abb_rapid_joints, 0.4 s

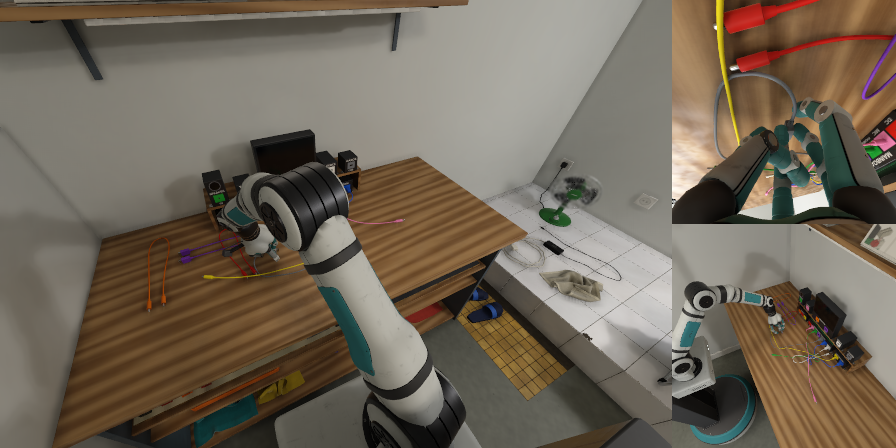R joints -19 37 93 -26 45 86, 664 121 40, 22 -26 -94, 61 -71 34, 17, tips 0 28 100, 29 -9 149, 11 14 151, -3 -1 144, -28 -9 149. Torso joints 583. Base. Camera 18 154 735, 67 -30 -68, -41 -91 0
MoveAbsJ [-18.7,37.1,93.1,-26.4,45.4,86.1], vmax, fine, tool0;
g_MoveTo 16.9;
Set_thumb [0.0,27.8,99.6];
Set_index [28.7,-9.2,149.2];
Set_middle [11.5,14.1,150.9];
Set_ring [-3.2,-1.0,144.1];
Set_little [-28.0,-9.2,149.2];
Set_torso [583.4];
Set_base [0.0,0.0,0.0];

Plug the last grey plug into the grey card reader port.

MoveAbsJ [-18.7,38.6,93.3,-27.2,43.8,87.2], vmax, fine, tool0;
g_MoveTo 2.3;
Set_thumb [0.0,27.7,99.0];
Set_index [27.6,-8.7,148.9];
Set_middle [4.3,5.2,146.1];
Set_ring [0.3,5.4,145.8];
Set_little [-27.6,-9.2,149.2];
